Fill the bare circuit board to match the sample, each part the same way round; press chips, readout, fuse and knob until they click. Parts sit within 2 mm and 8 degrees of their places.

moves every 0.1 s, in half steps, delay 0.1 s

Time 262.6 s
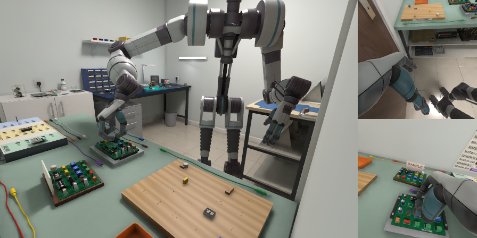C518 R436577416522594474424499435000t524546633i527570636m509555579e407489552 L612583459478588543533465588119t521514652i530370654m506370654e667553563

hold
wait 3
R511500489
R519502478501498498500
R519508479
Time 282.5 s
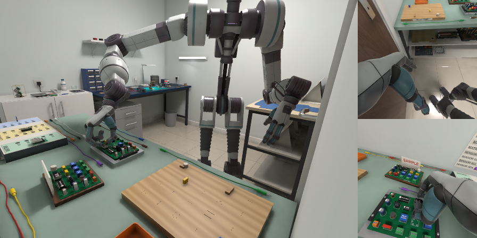C518 R424583418524594475428500431007t524539633i526577635m509554592e404479549 L612583459478588543533465588119t521514652i530370654m506370654e667553563

R498492499
R498498499t500504500i500495500
R500502500i500495500
R502506501t500503500i500495500
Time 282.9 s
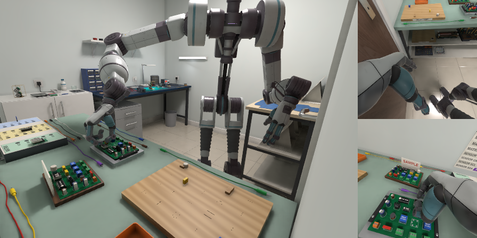C518 R424582417524594475428500430000t524544633i527571636m509554593e403478549 L612583459478588543533465588119t521514652i530370654m506370654e667553563

R500508500t500503500i500495500
R500510500t500504500i500495500
R500514500t500504500i500497500
R500514500t500504500
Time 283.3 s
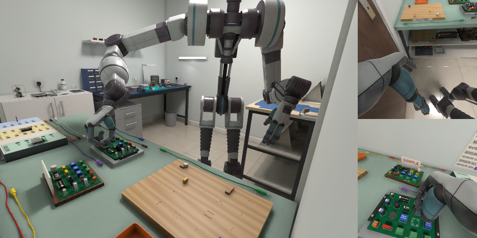C518 R424584417524594475428500431000t524548633i528566636m509554593e404481549 L612583459478588543533466588119t521514652i530370654m506370654e667553563

R500520500
R500524500t500503501
R499526502t500499500i500498499
R498526499t501504498i501494497m500500497
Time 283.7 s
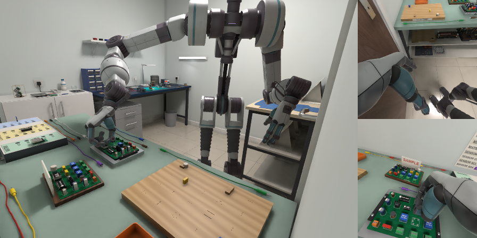C518 R424584418524594475428500430000t524549632i528566635m509554593e404482549 L613583459478588543533466588119t521514652i530370654m506370654e667553563

Rt501508497i502490495m500499496
R499516502t501509497m500500496
R499506502m500500496
R499496502m500500496
